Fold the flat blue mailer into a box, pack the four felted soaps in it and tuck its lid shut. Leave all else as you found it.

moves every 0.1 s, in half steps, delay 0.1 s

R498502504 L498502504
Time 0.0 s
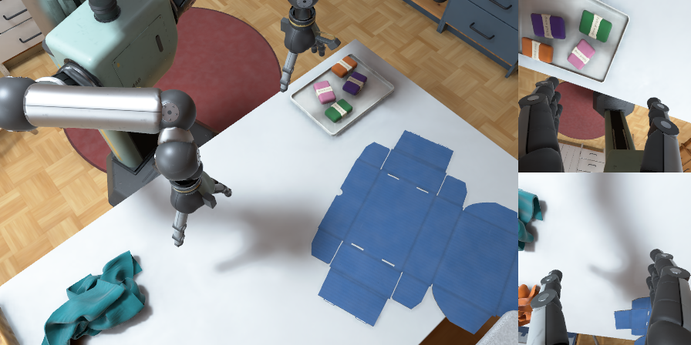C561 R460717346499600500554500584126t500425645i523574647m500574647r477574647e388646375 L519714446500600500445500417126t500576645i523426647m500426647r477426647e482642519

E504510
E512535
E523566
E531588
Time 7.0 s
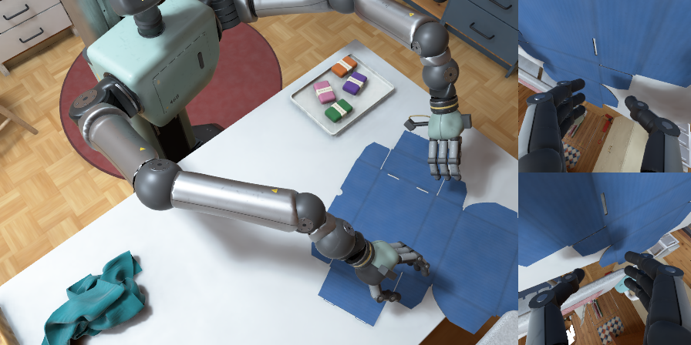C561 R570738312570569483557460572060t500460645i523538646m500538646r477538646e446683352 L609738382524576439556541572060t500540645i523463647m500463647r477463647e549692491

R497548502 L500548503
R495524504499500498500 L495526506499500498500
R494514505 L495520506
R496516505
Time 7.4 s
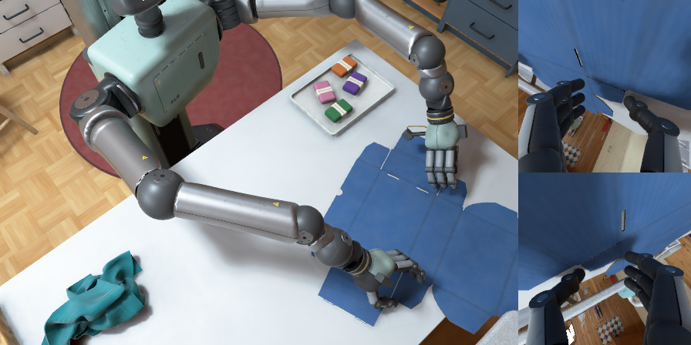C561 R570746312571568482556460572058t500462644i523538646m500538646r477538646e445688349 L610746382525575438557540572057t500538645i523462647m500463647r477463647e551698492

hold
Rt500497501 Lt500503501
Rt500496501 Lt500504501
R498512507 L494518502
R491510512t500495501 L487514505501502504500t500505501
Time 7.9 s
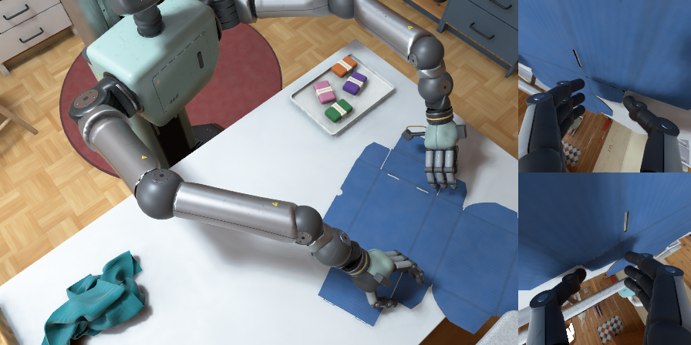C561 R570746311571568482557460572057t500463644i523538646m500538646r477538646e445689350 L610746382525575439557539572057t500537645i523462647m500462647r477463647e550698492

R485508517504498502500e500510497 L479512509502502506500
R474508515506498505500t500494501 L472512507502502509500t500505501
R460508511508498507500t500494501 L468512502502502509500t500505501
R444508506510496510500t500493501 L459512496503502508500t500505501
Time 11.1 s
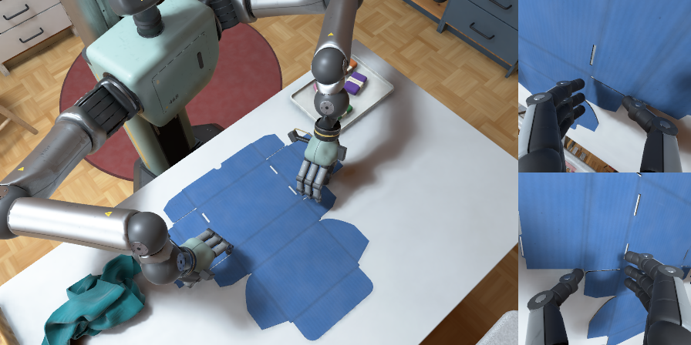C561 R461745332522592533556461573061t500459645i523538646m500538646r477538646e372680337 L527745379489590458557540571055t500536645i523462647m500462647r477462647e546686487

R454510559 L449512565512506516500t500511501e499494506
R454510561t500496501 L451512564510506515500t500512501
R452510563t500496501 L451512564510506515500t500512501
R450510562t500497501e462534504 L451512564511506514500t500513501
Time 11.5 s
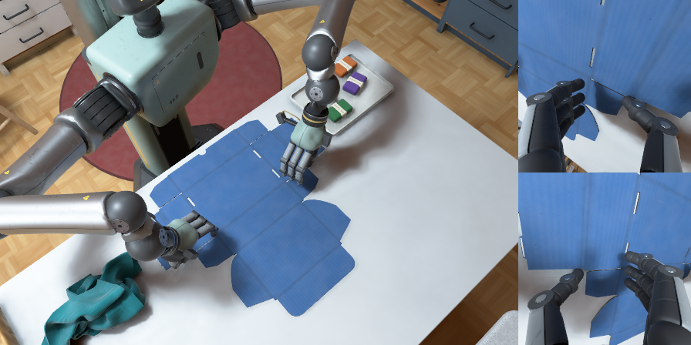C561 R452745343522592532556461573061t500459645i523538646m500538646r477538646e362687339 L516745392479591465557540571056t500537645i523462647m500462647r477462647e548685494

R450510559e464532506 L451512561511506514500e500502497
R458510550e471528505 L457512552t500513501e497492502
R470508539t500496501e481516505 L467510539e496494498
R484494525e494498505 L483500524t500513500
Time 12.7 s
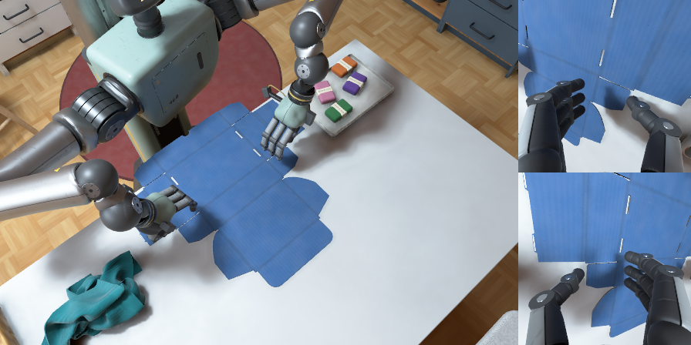C561 R442739354522591535556459572060t500460645i523538646m500538646r477538646e354686343 L507739403471591471557541572061t500541645i523462647m500462647r477462647e547681500

hold
R501500507 L499502506
R500502510 L498504507
L498504507
hold
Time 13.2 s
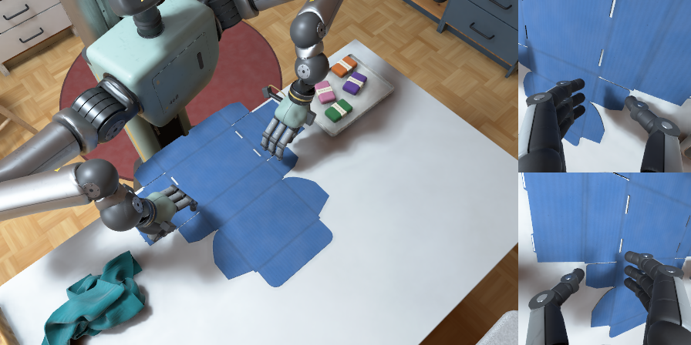C561 R442739355522591535556459572060t500460645i523538646m500538646r477538646e354686343 L507740404471591471557541572060t500540645i523462647m500462647r477462647e547681501

R499500506
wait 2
R501496504 L500498503
R501490504e509486495 L500492503e495488468
R499484506e509480495 L498484504e495480468
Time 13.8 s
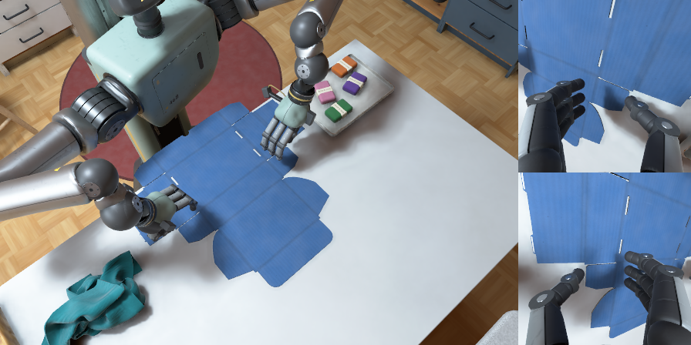C561 R442739355521591535556459572060t500460645i523538646m500538646r477538646e354685343 L507739404471591471557541572060t500540645i523462647m500462647r477462647e547680501

R499478506e509474495 L498478504e495474468
R499472506e511470494 L498474504e495470468
R502464506e511462494 L500466503e495464468
R502460506e511458494 L499462506e495460468
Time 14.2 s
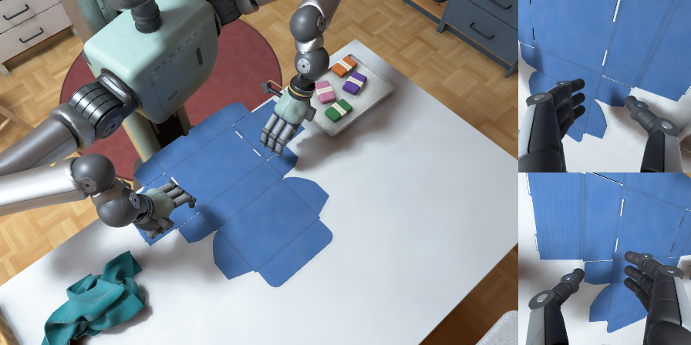C561 R442734355521591535556459572060t500460645i523538646m500538646r477538646e354681343 L506734404471591471557541572060t500540645i523462647m500462647r477462647e547676501

R499454506e510454497 L499456506e495456468
R499448506e510452497 L498450504e494452467
R501452504e512454496 L500452503e493452465
R501458504e512456496 L500458503e494456467
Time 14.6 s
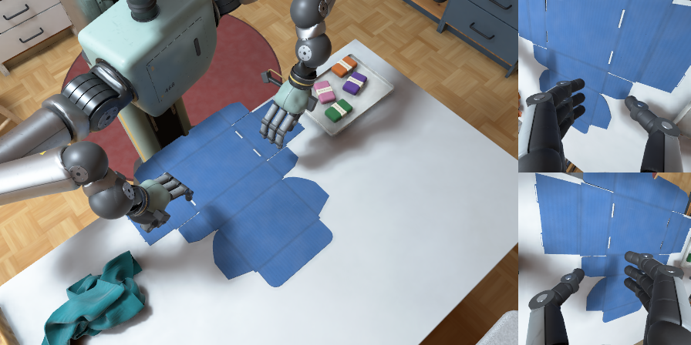C561 R442722355521591535556460572060t500460645i523538646m500538646r477538646e354669343 L506723404471591471557541572060t500540645i523462647m500462647r477462647e547664501

R501460504e509458495 L500462503e496458465
R501460507e511458494 L498462504e496458465
R501460507e511458494 L498460504e496458465
R499458506e512456496 L498458504e496456465
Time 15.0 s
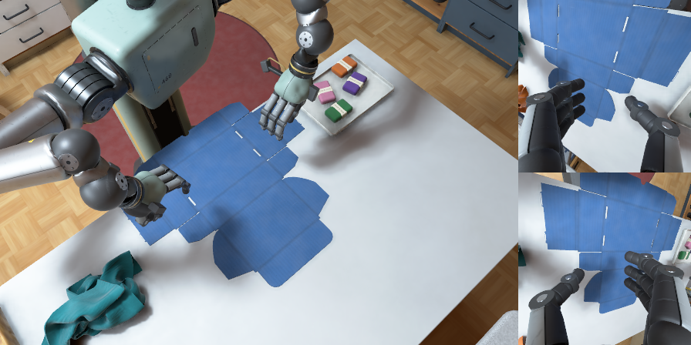C561 R442715355521591535557460572060t500460645i523538646m500538646r477538646e354662343 L507715404471591471557541572060t500540645i523462647m500462647r477462647e547657501

R501458504e512454496 L499460506e496456465
R502456506e512454496 L499458506e496454465
R501458507e511456494 L498460504e495456464
R499458506e509456495 L498458504e495454464
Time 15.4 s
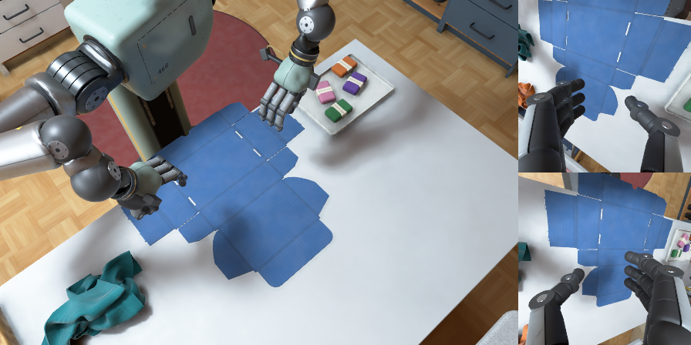C561 R442705355521591535556459572060t500460645i523538646m500538646r477538646e354653343 L507706404471591471557541572060t500540645i523462647m500462647r477462647e547648501

R499456506e512454496 L498458504e495454464
R501458507e512454496 L500460503e495456464
R501458507e512456496 L500460503e496458462
R502460506e511458494 L499462506e496458462
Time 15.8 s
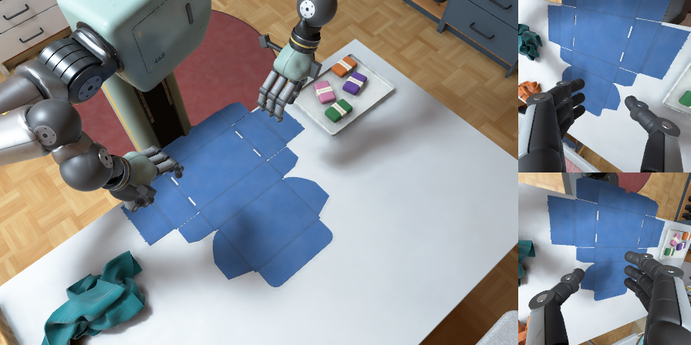C561 R442696355521591535556460572060t500460645i523538646m500538646r477538646e354643343 L506696404471591471557541572060t500540645i523462647m500462647r477462647e547638501

R501458504e512454496 L498458504e495454464
R499458506e512454496 L498460504e495456464
R501460507e512458496 L498462504e495458461
R501460507e511458494 L499462506e496458462
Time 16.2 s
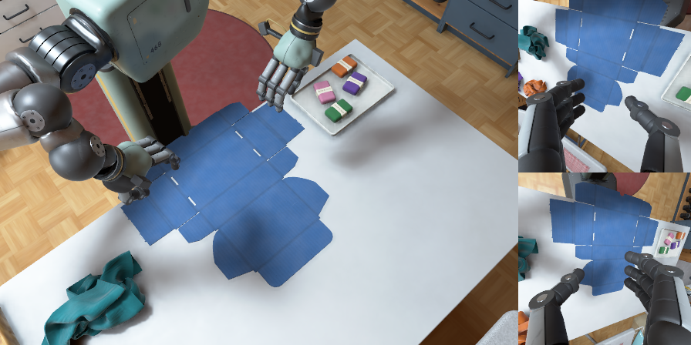C561 R442686355521591535556460572060t500460645i523538646m500538646r477538646e354632343 L506686404471591471557541572060t500540645i523462647m500462647r477462647e547627501

R501458507e512454496 L499458506e495456461
R501456507e512452496 L498456504e495454461
R501456507e512452496 L498456504e495454461
R501458507e513454495 L498460504e495454461
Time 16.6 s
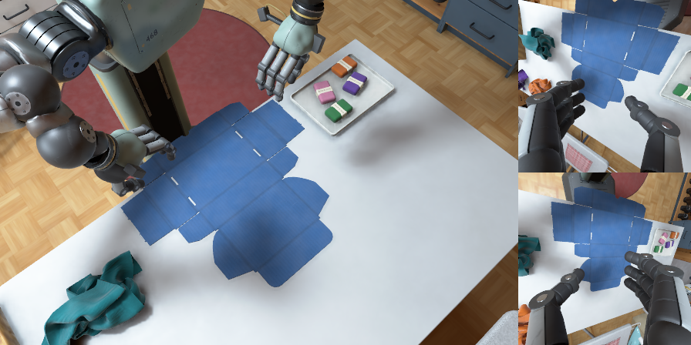C561 R442678355521591535556460572060t500460645i523538646m500538646r477538646e353625343 L507678404471591471557541572060t500540645i523462647m500462647r477462647e547620502

R501458507e513454495 L499460506e495454461
R501454507e513452495 L501456504e495454461
R502454506e512452496 L498456504e494452459
R501458507e512454496 L498460504e494456459
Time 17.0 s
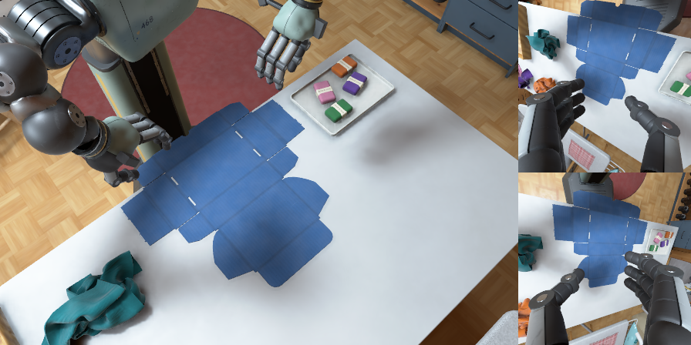C561 R442667355521591535556460572060t500460645i523538646m500538646r477538646e354613343 L507667404471591471557541572060t500540645i523462647m500462647r477462647e547608502

R499460506e512456496 L499462506e494458459
R501460507e513456495 L499460506e494458459
R501460507e513456495 L498462504e495458458
R501460507e513454495 L498462504e495456458
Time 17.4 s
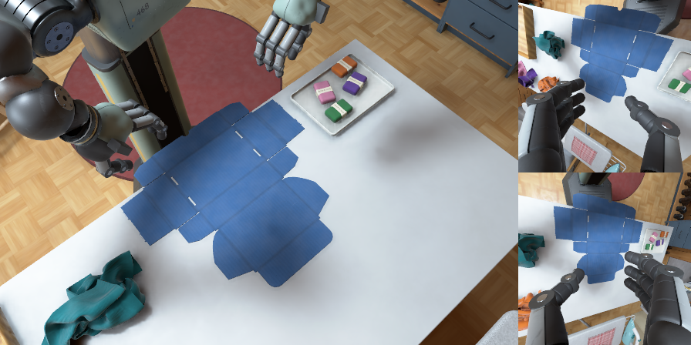C561 R442658355521591535556460572060t500460645i523538646m500538646r477538646e353605343 L507658404471591471557541572060t500540645i523462647m500462647r477462647e547600502

R501456507e513452495 L499458506e494452459
R501456507e513452495 L499456506e494452459
R501458507e513452495 L496458505e495454458
R501462507e513454495 L498462504e495456458
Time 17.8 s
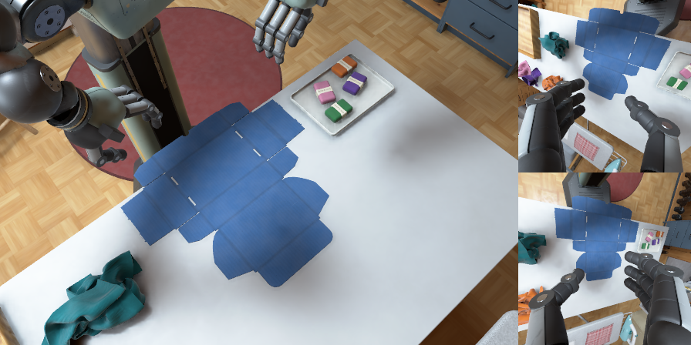C561 R442650355521591535556460572060t500460645i523538646m500538646r477538646e353597343 L507650404471591471557541572060t500540645i523462647m500462647r477462647e547592502

R501466507e512456493 L499468506e497460457
R502474509e512464493 L499476506e497468457
R502480509e513474495 L498482504e494476457
R501486507e515482496 L499488506e492484458
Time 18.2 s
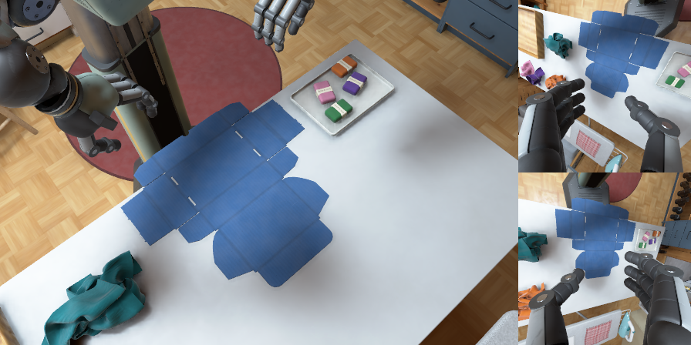C561 R442643355521591535556460572060t500460645i523538646m500538646r477538646e353589343 L507643404471591471557541572060t500540645i523462647m500462647r477462647e547585502

hold
hold
hold
L498498504 B497499497
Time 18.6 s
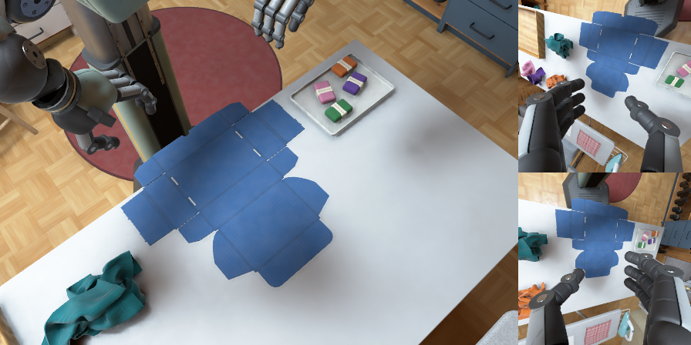C561 R442641355521591535556460572060t500460645i523538646m500538646r477538646e353588343 L507642404471591471557540572060t500540645i523462647m500462647r477462647e547583502

B488495487
B474489472
B460485458
B452484449
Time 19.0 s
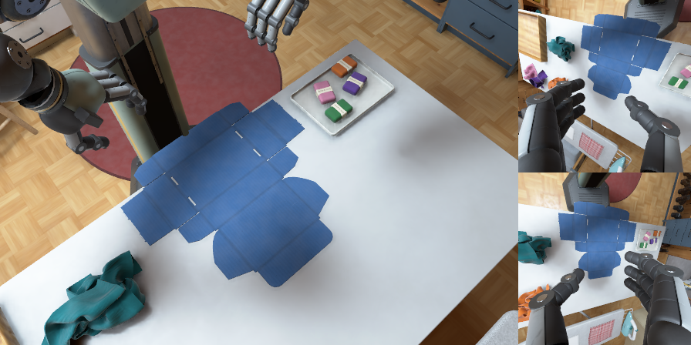C561 R431641355522592533561460569060t500460645i523538646m500538646r477538646e333590350 L498642400468591473560541569060t500540645i523462647m500462647r477462647e538583495

B450484447
B457486455
B470489469
B487494486
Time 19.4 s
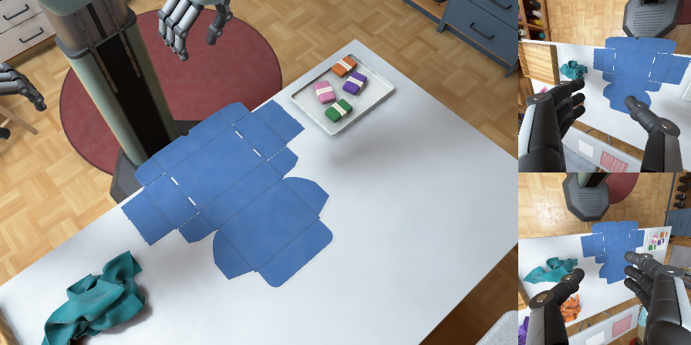C561 R390641361529591530568458560060t500460645i523538646m500538646r477538646e304590366 L463640397468592477570539560060t500540645i523462647m500462647r477462647e525582486

L538516493
hold
hold
hold
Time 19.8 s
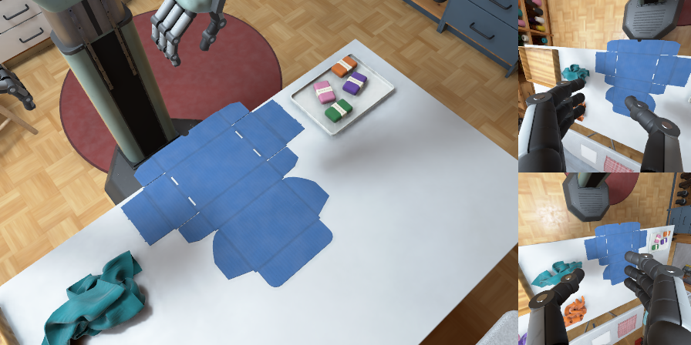C561 R393642361527592530571460558060t500460645i523538646m500538646r477538646e299590370 L467643395464591479569541559060t500540645i523462647m500462647r477462647e522583485

hold
hold
hold
hold
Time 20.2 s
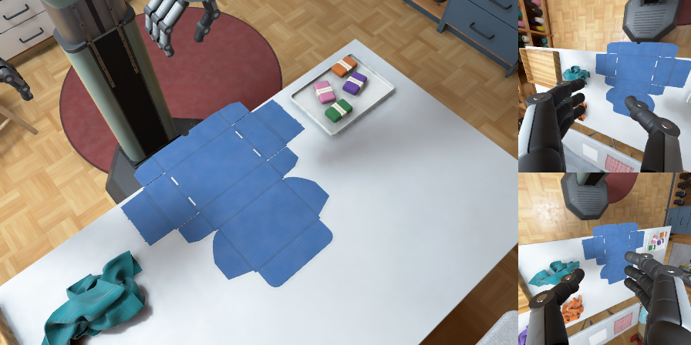C561 R389640364530591529569458560060t500460645i523538646m500538646r477538646e297592370 L461641399466591478571540558060t500540645i523462647m500462647r477462647e521582484

R509498508502500504500
R509502511500500500500 L510504513t500501500i500499500m500499500r500499500
R528530508502508491500e522514477 L524530515493504502500i500498500m500498500r500498500
R554568498509516484500t500501500i500499500m500499500r500499500e523540467 L550564508486508507500i500499500m500499500r500499500
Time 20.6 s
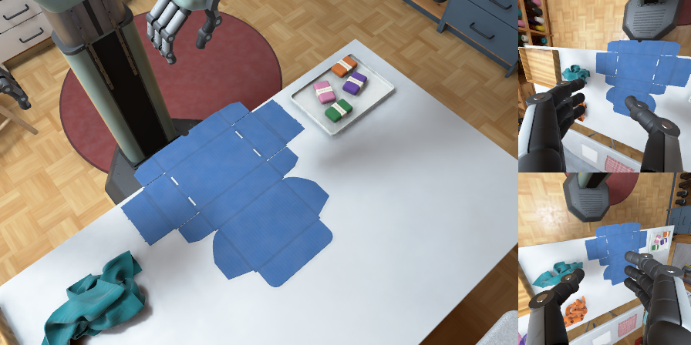C561 R389642361528591529570460558060t500460645i523538646m500538646r477538646e298591369 L463642396466591478570541558060t500540645i523462647m500462647r477462647e522583484

R569590493512520479500e523542470 L570582504484510510500t500503500i500497500m500497500r500497500
R572596495514522478500t500506500i500497500m500497500r500497500e518538476 L578588503483510511500t500501500i500499500m500499500r500499500
R568594510514524478500t500501500i500499500m500499500r500499500 L579588506481510510500t500503500i500496500m500496500r500496500
R562596523512524476500t500506500i500497500m500497500r500497500 L578590510481510510500t500501500i500499500m500499500r500499500
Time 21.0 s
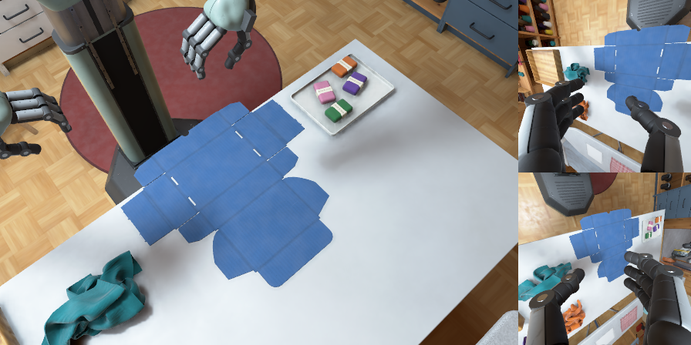C561 R403659360544584531571446545058t500461645i523537646m500537646r477537646e298603366 L476658397458586471571551548064t500542645i523460647m500460647r477460647e528596496

R554594538512524476500t500501500i500499500m500499500r500499500 L576588512481512510500t500504500i500496500m500496500r500496500
R548596546512524476500t500504500i500498500m500498500r500498500 L579590509481512510500t500501500i500499500m500499500r500499500
R546600554511524478500t500508499i500496500m500496500r500496500 L580592507479510509500t500504500i500497500m500497500r500497500
R544600563512524479500t500501500i500500501m500500501r500500501e545502465 L581592506479510509500t500501500i500499500m500499500r500499500e501542464
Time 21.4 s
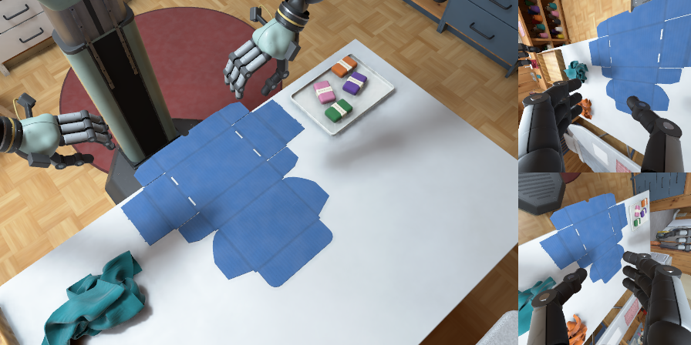C561 R416679367562573530568432527053t500464645i523535646m500535646r477535646e296612366 L493677398448578464570563534068t500544645i523458647m500458647r477458647e531610505

R542598572514524478500t500501500i500500501m500500501r500500501e564502452 L581592506481510510500t500504500i500496500m500496500r500496500
R540594573511522478500t500498500i500499500m500499500r500499500 L579590506482510509500t500502500i500499500m500499500r500499500
R536592578511522478500 L574590508482510509500t500504500i500497500m500497500r500497500
R534586578511520481500 L573586506481510510500t500506500i500494500m500494500r500494500
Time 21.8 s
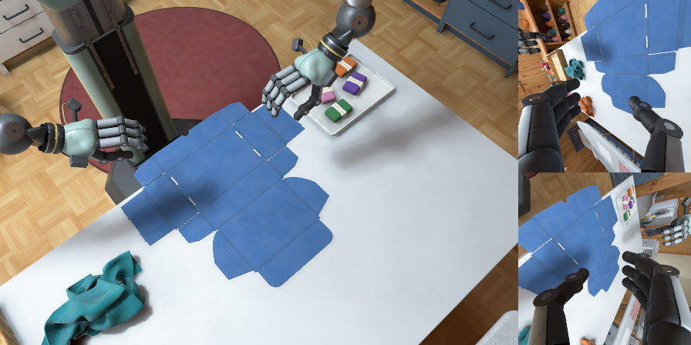C561 R426699380576560524560420508049t500467645i523534647m500534647r477534647e304615360 L511697398440568458567572520073t500546645i523455647m500455647r477455647e531619505

R529578577510518482500 L568582510484510510500t500503500i500497500m500497500r500497500
R523568572507516482500t500504500i500498500m500498500r500498500 L559574508486508507500t500505500i500495500m500495500r500495500
R517560569507514485500t500501500e584588487 L552564507486506507500t500504500i500496500m500496500r500496500
R517562579507514485500t500503500e585602501 L532542509491504505500
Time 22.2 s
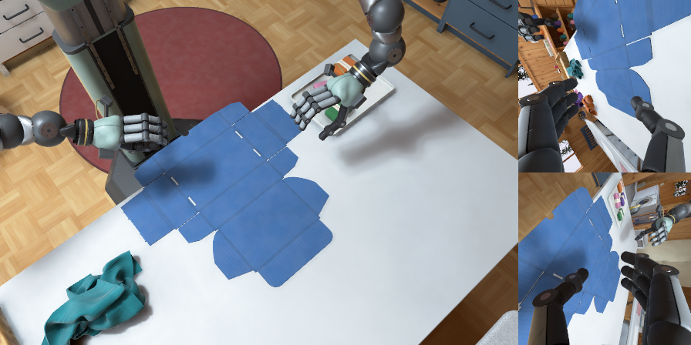C561 R433715395586548517550413494048t500467645i523532647m500532647r477532647e322631352 L526715399432557455562578506081t500550645i523452647m500452647r477452647e529629492

R518570594509516484500t500499500 L509516508
R515574607509516484500t500500501i500499500m500499500r500499500
R510570613507516482500t500501500
R506568617510518482500t500501500e549628588
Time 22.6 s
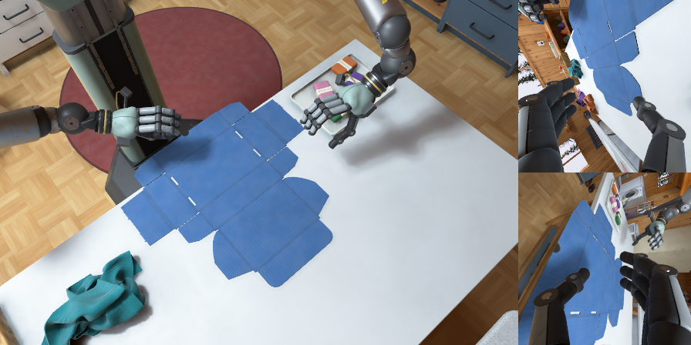C561 R436729412592538510539410483045t500468645i523531647m500531647r477531647e337659358 L531720399429554454560580501087t500553645i523448647m500448647r477448647e526634485

R503566615509518484500t500506499i500497500m500497500r500497500e540614602 L495502509500500500500
R501544582505514488500t500502500i500498500m500498500r500498500e525570573
R500520537t500504499i500498499m500498499r500498499e512522523
Rt500499500i500499500m500499500r500499500
